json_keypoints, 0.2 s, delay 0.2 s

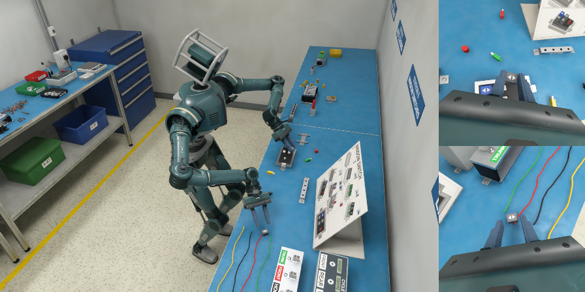R 518 -390 47, 48 -47 -74, -70 -72 0, 37. L 488 111 92, 66 -14 -74, -19 -98 1, 25. Base. Camera 822 -1228 1101, -41 70 -59, 89 46 -6
{"right": {"points": [460.3, -333.1, 135.1, 538.2, -369.3, 46.6, 498.5, -410.2, 46.7]}, "left": {"points": [408.1, 127.5, 180.3, 483.3, 89.1, 92.1, 492.0, 133.3, 91.8]}, "base": [0.0, 0.0, 0.000]}

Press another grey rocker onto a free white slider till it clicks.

{"right": {"points": [460.7, -331.8, 135.2, 538.4, -368.6, 46.7, 498.3, -409.2, 46.9]}, "left": {"points": [364.5, 113.4, 173.9, 446.4, 102.0, 85.2, 444.0, 135.9, 85.2]}}
